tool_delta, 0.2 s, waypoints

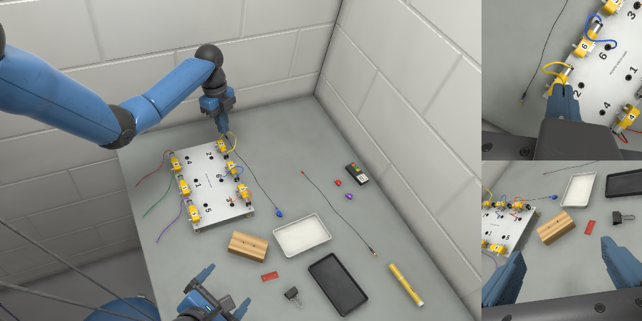R 33 821 283, 44 55 71, 76 20 -62, 94. L 14 840 764, 21 95 -21, -71 0 -71, 1. Base. Camera 983, 6 79 61, 100 -8 0

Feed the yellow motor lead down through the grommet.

R500500500 L496513503505511485499 B500500500
